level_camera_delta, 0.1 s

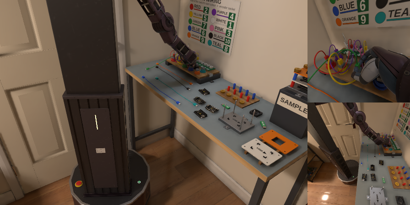R 207 572 1413, -39 67 63, 80 -8 59, 3, tips 18 28 91, 15 49 92, 6 38 53, -9 36 47, -18 35 43. Base. Camera 1446, 0 53 85, 100 -1 0

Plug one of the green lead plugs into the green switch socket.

R498503500505507503497t501525482i506477481m500500500r500500500l500499501 B500500500
